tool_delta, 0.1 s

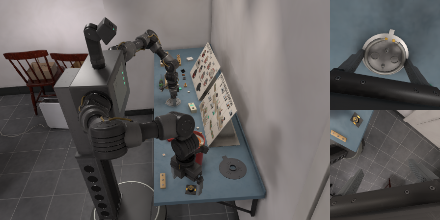R 18 876 680, 0 100 0, 72 0 -69, 110. L -27 1204 1687, 0 100 0, -17 0 99, 98. Base. Camera 1219, -5 61 79, 100 7 0

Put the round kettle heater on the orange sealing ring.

R500500500 L500500491500500500488 B500500500
